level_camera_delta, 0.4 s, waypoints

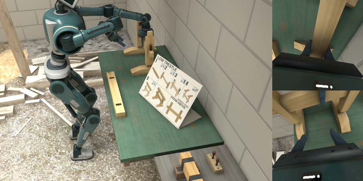R -106 1036 1933, 69 71 15, 21 0 -98, 81. L 68 1048 1927, 0 100 0, 98 0 22, 36. Base. Camera 1220, 0 61 79, 100 0 0

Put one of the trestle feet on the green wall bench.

R499500500500500500500 L500531500500500500464 B500500500
